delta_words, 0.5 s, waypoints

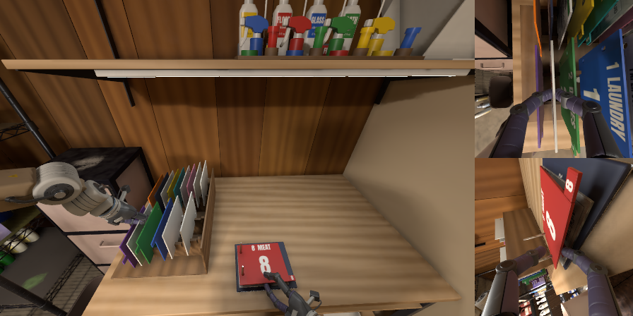R 102 639 230, -57 37 73, 6 91 -42, 25, tips 0 -21 146, 0 21 147. L -363 514 371, 7 93 37, 100 -9 4, 0, tips 0 7 145, 0 -7 145. Base. Head -2 32. Camera 1503, 0 53 85, 100 0 0

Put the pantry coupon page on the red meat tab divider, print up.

R right 25 up 58 near 19 tipnear 14 ccw 3 tipleft 20 close 1t500500500i500499500 L right 5 up 96 near 4 tipleft 5t500474484i500538472 B500500500 E501500
